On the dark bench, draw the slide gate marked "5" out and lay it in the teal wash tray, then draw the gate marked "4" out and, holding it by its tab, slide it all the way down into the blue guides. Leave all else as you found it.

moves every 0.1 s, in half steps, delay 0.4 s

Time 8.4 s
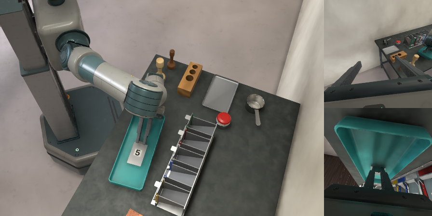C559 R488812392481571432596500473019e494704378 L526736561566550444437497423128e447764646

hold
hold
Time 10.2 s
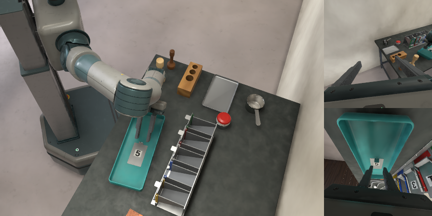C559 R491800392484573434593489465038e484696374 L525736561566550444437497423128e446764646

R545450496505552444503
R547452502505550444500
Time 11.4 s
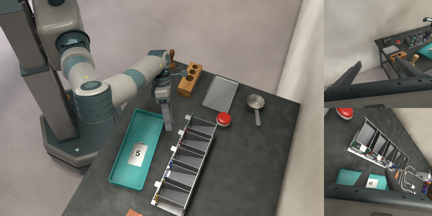C559 R520774396525582449481452414052e459690363 L526736561566550444437497423128e447764646

R529490535531500471500
R515494521517500483500
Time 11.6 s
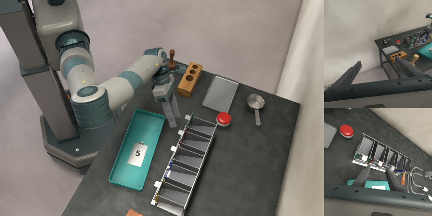C559 R526772400539581456468467411058e457697358 L526737561566550444437497423128e447764646

R506496511507500492503
hold
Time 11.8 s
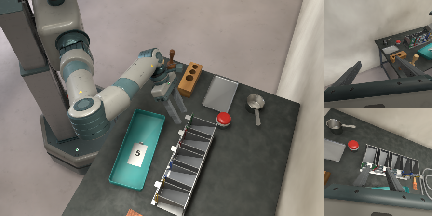C559 R530771404549579464463481409058e456701356 L526736561566550444437497423128e447764646

hold
hold
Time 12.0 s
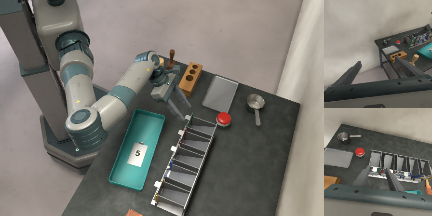C559 R533771407557577473462496408058e453708352 L525736561566550444437497423128e447764646

hold
hold
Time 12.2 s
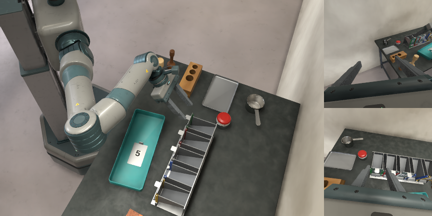C559 R534770409560576475462500408061e453709352 L526736561566550444437497423128e447764646

hold
R496498499
hold
R494498498
R496498499
hold
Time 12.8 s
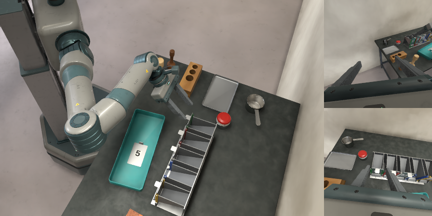C559 R534770409560576475462500408061e453709352 L526736561566550444437497423128e447764646

hold
R503514499500498500487
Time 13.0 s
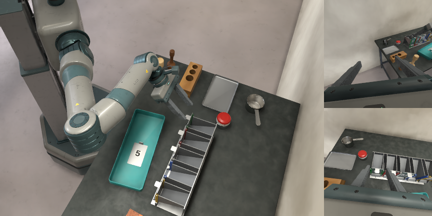C559 R534771408560576475462500408061e452709352 L526736561566550444437497423128e447764646

R508530497500498500479
R510540497
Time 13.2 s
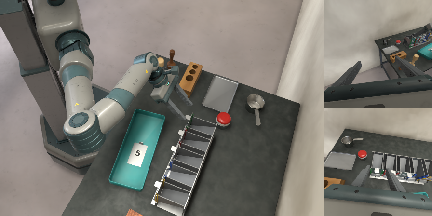C559 R534771408560576475462500408061e452709351 L526736561566550444437497423128e447764646

R508538497500500500496
R505534498
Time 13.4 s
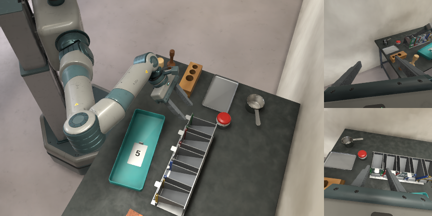C559 R534771408560576475462500407049e452709351 L526736561566550444437497423128e447764646

R503528499
hold
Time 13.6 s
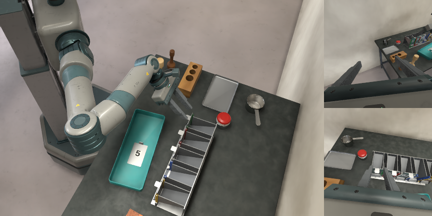C559 R535774408560577476463500407040e453711351 L525736561566550444437497423128e447764646

R497506501
hold
